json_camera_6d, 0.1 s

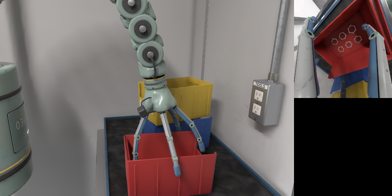R 58 154 667, 17 94 30, -14 -27 95, 182, tips 0 -119 183, 95 -31 192, 63 87 188, -64 89 188, -95 -31 192. Camera 1390, 0 -96 -28
{"arm": {"position": [0.058, 0.154, 0.667], "rotation": [-0.974, 0.208, -0.088, -0.144, -0.272, 0.951], "gripper": 0.182, "thumb": [0.000, -0.119, 0.183], "index": [0.095, -0.031, 0.192], "middle": [0.063, 0.087, 0.188], "ring": [-0.064, 0.089, 0.188], "little": [-0.095, -0.031, 0.192]}}

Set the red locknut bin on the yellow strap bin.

{"arm": {"position": [0.058, 0.154, 0.667], "rotation": [-0.974, 0.208, -0.088, -0.144, -0.272, 0.951], "gripper": 0.181, "thumb": [0.000, -0.099, 0.193], "index": [0.095, -0.031, 0.192], "middle": [0.052, 0.071, 0.195], "ring": [-0.053, 0.073, 0.195], "little": [-0.095, -0.031, 0.192]}}
